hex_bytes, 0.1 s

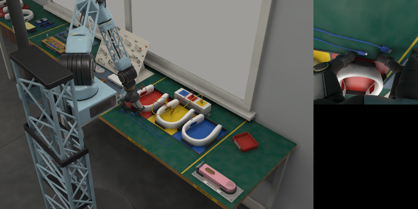R -142 1475 1797, 5 99 9, -83 0 56, 60, tips 0 -43 167, 30 125 157, 0 40 169, -30 122 159. Base. Camera 1489, 0 62 78, 100 0 0

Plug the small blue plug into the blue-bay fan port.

8128037FE8008008009AD800800800800800800800800800800800800800800800
